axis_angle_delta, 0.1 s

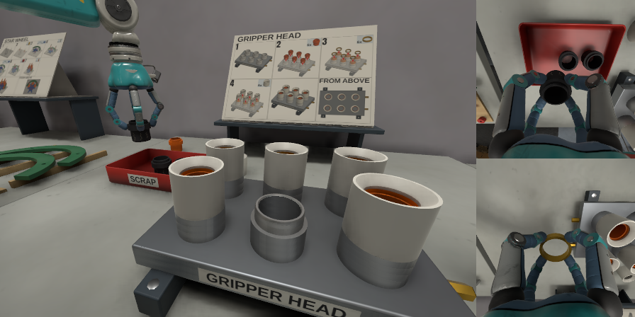R 384 -100 181, 1 0 -100, 45 89 1, 43, tips 0 -27 123, 27 0 123, 0 29 123, -29 0 122. L 389 490 140, 0 -1 -100, 90 -44 1, 43, tips 0 27 122, 27 0 122, 0 -29 123, -29 0 123. Base. Head 34 21. Camera 154 52 218, 78 52 -35, 56 -83 0

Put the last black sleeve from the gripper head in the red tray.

right position: 0.0 0.0 0.0; gripper: 2.8; thumb: 0.0 1.6 -0.7; index: -2.1 0.3 -0.9; middle: -0.4 -2.5 -1.2; ring: 2.5 0.3 -1.1
left position: 0.6 2.5 -2.4; rotation: 0.61 -0.79 -0.04 0.4; gripper: 2.8; thumb: 0.0 -1.5 -0.6; index: -2.1 -0.1 -0.9; middle: -0.2 2.4 -1.1; ring: 2.5 -0.1 -1.2
base: 0.0 0.0 0.0
